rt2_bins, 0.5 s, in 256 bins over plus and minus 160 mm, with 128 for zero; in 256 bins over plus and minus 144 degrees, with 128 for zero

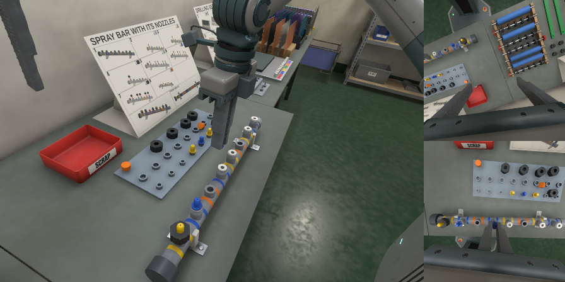R 465 -108 152, 1 0 -100, 11 -99 0, 12. L 594 221 319, 0 0 -100, 0 100 0, 128. Base. Camera 244 244 470, 45 -65 -61, -77 -63 10

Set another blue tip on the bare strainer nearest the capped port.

0 122 128 120 128 128 128 255 128 128 128 128 128 128 0 128 128 128
